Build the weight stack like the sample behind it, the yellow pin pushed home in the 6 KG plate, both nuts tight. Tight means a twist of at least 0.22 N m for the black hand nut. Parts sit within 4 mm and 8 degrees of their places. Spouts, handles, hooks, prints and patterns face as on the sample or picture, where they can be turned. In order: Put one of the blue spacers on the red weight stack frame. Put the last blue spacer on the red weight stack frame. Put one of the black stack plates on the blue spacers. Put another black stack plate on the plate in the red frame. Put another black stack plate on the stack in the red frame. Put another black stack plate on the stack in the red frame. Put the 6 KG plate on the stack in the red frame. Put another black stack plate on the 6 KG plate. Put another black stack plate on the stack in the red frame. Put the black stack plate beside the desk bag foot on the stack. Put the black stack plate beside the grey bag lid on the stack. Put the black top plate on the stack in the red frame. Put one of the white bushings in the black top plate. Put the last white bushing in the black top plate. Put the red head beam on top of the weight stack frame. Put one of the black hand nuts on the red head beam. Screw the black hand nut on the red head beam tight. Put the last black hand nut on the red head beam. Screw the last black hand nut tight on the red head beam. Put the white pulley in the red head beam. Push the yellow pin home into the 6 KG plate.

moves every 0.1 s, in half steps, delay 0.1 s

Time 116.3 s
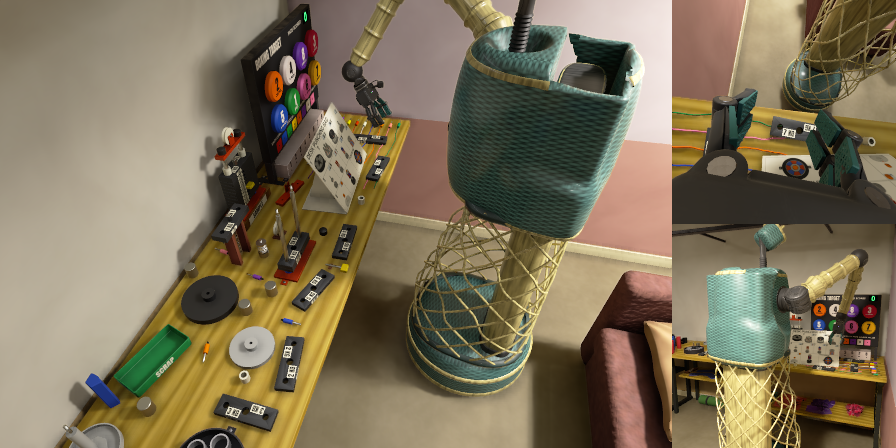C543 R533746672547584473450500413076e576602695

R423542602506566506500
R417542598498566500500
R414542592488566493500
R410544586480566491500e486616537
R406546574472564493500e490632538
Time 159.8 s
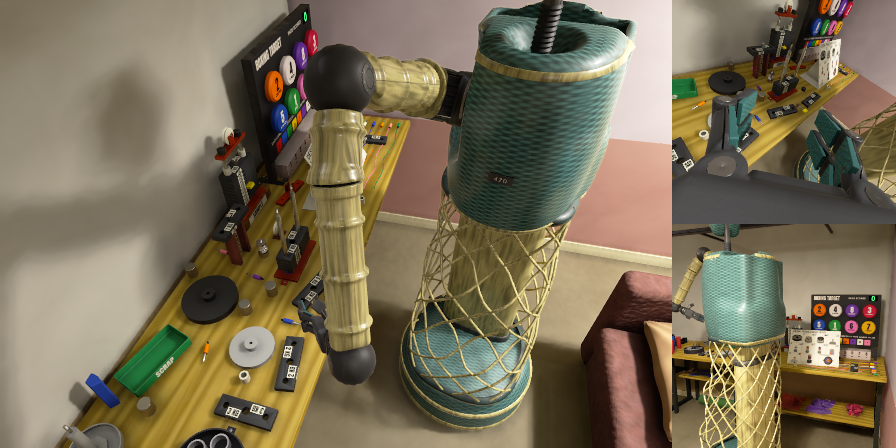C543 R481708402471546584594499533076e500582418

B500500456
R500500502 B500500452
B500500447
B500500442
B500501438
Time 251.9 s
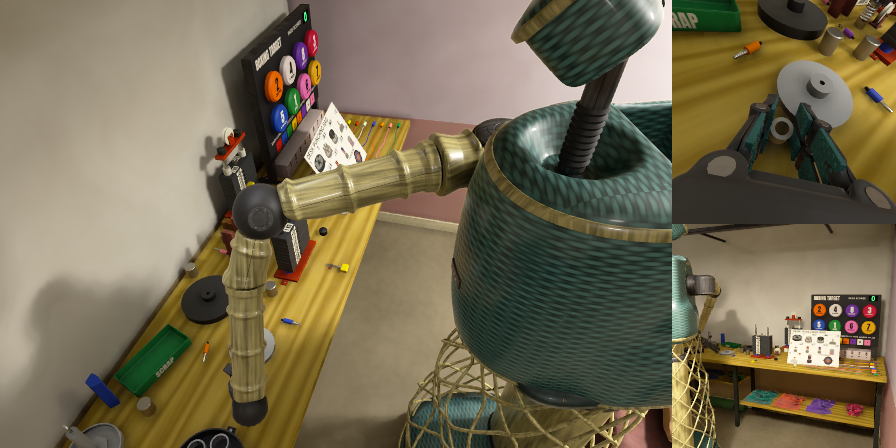C543 R417790405467563571591500542026e455649419

R514420553e490418552
R518414579e493402562
R521422597500502500500e497410570
R523428605e502412574
R523430607e506414574
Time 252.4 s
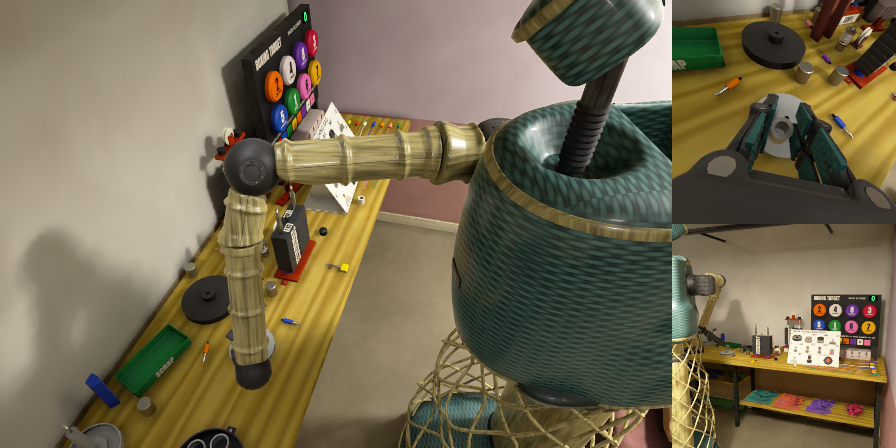C543 R421771420467563570590501543026e454627432

R525432609502504500500e510420577
R525432609e514424579
R523432607e520424577
R523428605502502498500e526420577
R523424603e534416580
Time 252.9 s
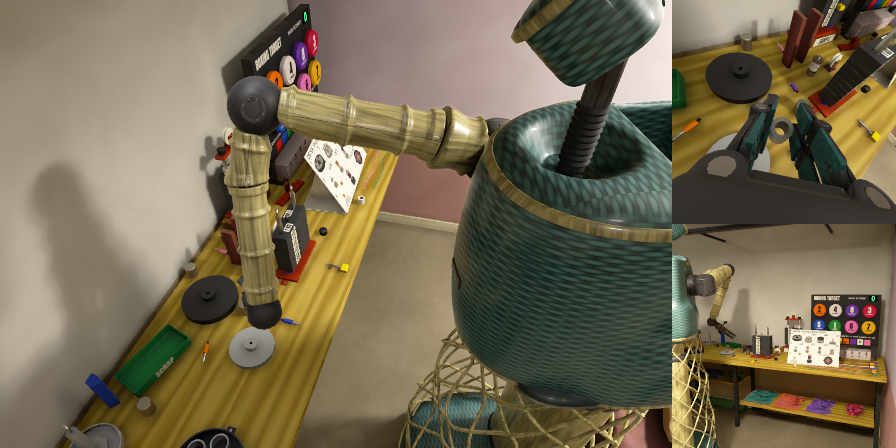C543 R428752449467563570591501541026e457605452

R523420601e540418578
R523420597502502500500e547420574
R522418595e553418573
R522416593502504500500e559420573
R522414593e567418571
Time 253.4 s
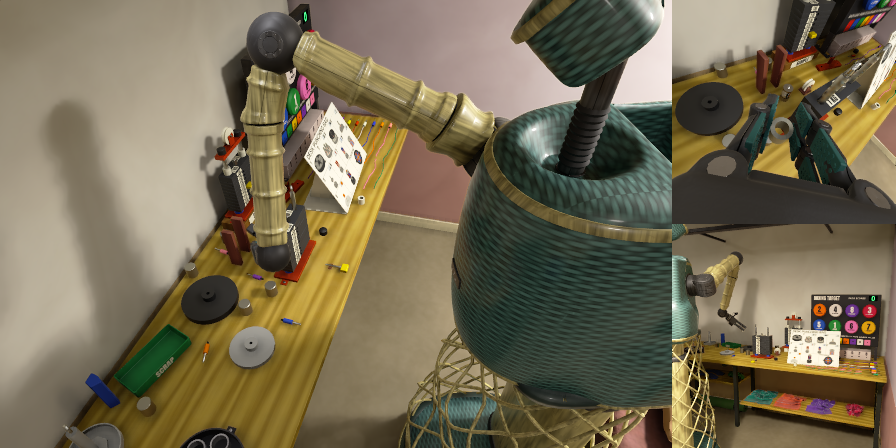C543 R434731476468563571591500541026e469583474

R524416593e573424570
R524424589e575430566
R520448577e558452551
R513472559502502500500e536476536
R506500534
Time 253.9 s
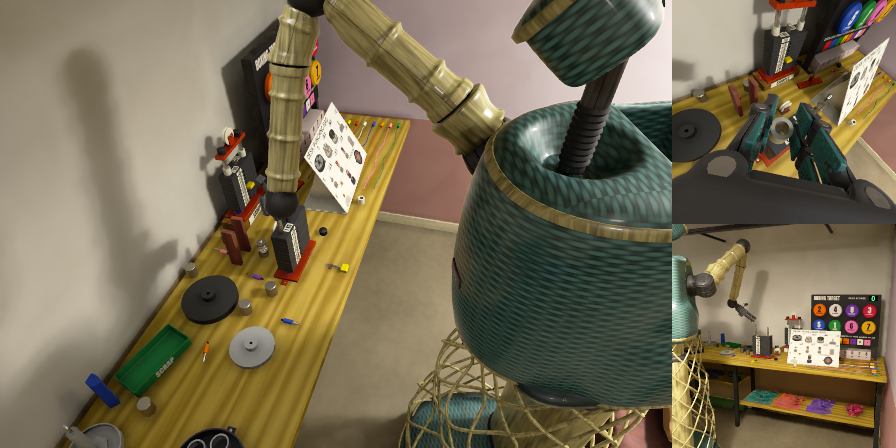C543 R441711500469563571592500540026e488564492

R503518514
R502516504
hold
hold
hold
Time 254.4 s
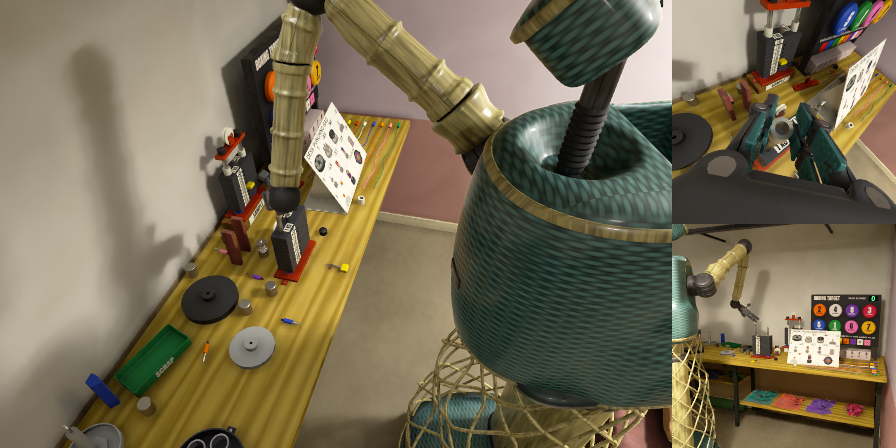C543 R442713505470562572592500539026e489565495

hold
hold
hold
R498498498
hold
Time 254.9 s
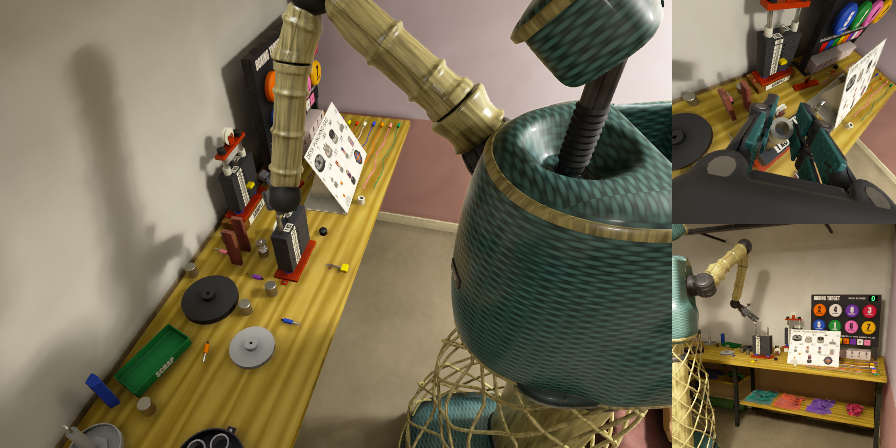C543 R442713505470562572592500539026e489565495

hold
hold
hold
R502510500
R502522502498502500500
